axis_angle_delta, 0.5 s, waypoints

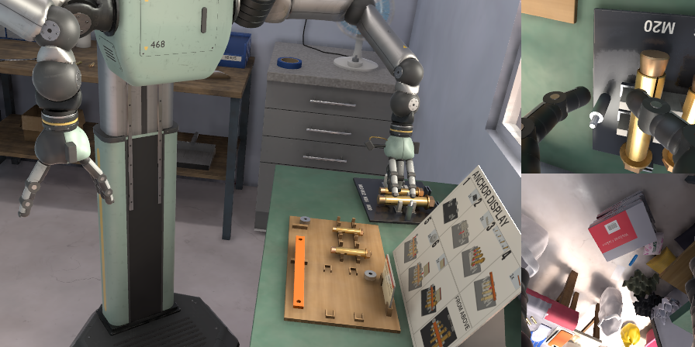R 381 -358 248, 0 0 -100, 0 100 0, 126, tips 0 -75 145, 23 74 147, 0 74 147, -23 74 147. L 426 510 92, 19 -13 -97, -80 55 -23, 28, tips 0 24 145, 23 -102 130, 0 -22 146, -23 -101 130. Camera 1330 -633 788, -72 54 -44, 57 82 8

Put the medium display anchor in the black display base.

right position: 0.0 0.0 0.0
left position: 8.0 -18.1 -0.2; rotation: 0.01 0.04 -1.00 3.5; thumb: 0.0 0.0 0.0; index: 0.0 -0.1 -0.1; middle: 0.0 0.0 0.0; ring: 0.0 -0.1 -0.1
